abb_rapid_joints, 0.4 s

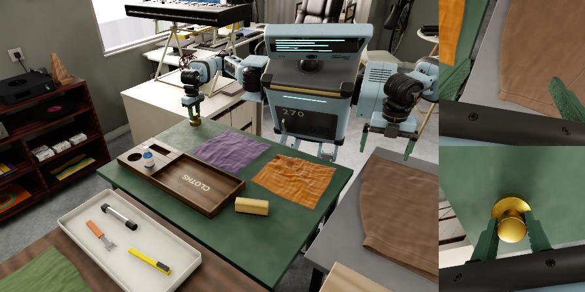R joints 124 137 -89 136 -89 92 -76, 160 -534 56, 0 1 -100, 97 -25 0, 35. L joints 8 125 41 122 123 -83 50, 401 295 207, 0 0 -100, 0 100 0, 110. Torso joints 325. Base. Camera 1280 195 755, -73 -39 -55, -44 90 -6
T_ROB_R: MoveAbsJ [123.6,137.2,-88.9,136.3,-88.9,91.9,-76.5], vmax, fine, tool0;
T_ROB_R: g_MoveTo 35.0;
T_ROB_L: MoveAbsJ [8.4,125.1,40.9,122.2,123.0,-82.7,49.6], vmax, fine, tool0;
T_ROB_L: g_MoveTo 110.0;
Set_torso [325.2];
Set_base [0.0,0.0,0.0];

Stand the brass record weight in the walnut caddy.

T_ROB_R: MoveAbsJ [123.2,122.0,-82.4,127.2,-85.1,96.7,-70.0], vmax, fine, tool0;
T_ROB_R: g_MoveTo 0.0;
T_ROB_L: MoveAbsJ [8.4,124.9,40.9,122.3,122.9,-82.7,49.5], vmax, fine, tool0;
Set_base [-0.1,-0.1,0.0];
